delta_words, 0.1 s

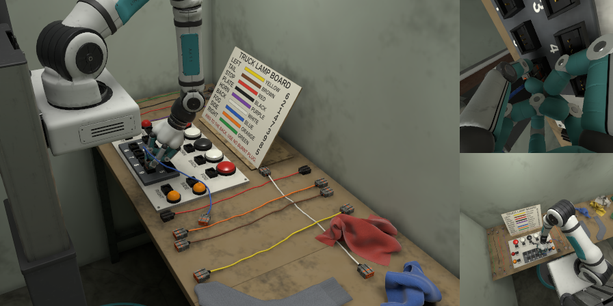R -240 830 1253, -53 84 -8, 53 26 -81, 15, tips 0 -21 152, 25 -8 108, -4 -6 133, -9 17 145, 20 7 93. Base. Camera 894, 0 54 84, 100 -1 0

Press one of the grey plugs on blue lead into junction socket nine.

R left 2 up 1 away 2 tipaway 0 close 15t500519491i500500501m500501501r508480488l499500501 B500500500
